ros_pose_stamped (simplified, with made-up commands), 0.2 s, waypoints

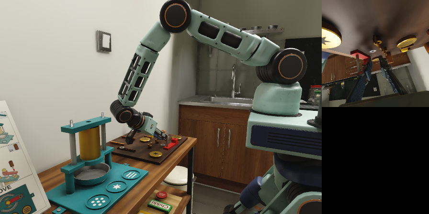R 459 -39 54, -17 -82 -55, 98 -20 0, 25. Base. Camera 78 727 339, 45 -88 -17, -89 -46 1
pose: {position: {x: 0.4588, y: -0.0387, z: 0.0541}, orientation: {x: 0.681, y: 0.557, z: -0.368, w: 0.300}}
gripper: {position: 0.0246}
base: {forward: 0.0000, left: 0.0000, turn_left: 0.000}

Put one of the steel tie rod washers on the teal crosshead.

pose: {position: {x: 0.4590, y: -0.0386, z: 0.0479}, orientation: {x: 0.682, y: 0.558, z: -0.366, w: 0.299}}
base: {forward: 0.0000, left: 0.0002, turn_left: 0.000}
